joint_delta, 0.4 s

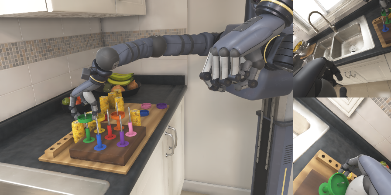R joints 94 -7 -96 41 -119 84 -96, 712 7 142, 0 0 -100, 83 -56 0, 50, tips 15 12 124, 24 77 126, 6 77 126, -10 43 56, -22 42 51. L joints 115 89 -81 108 94 -86 11, 440 440 307, 0 0 -100, -99 17 0, 6, tips 17 -32 106, 18 -63 108, 7 -43 74, -10 -40 66, -22 -39 60. Torso joints 732. Base. Camera 684 791 437, -23 -92 -31, -96 26 -6

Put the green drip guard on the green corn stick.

R477501487505490482518486t500513499i499494499m500494499r500500500l501500500 L500501500500500500500499t500500500i500500500m500500500r500500500l500500499 B500500500
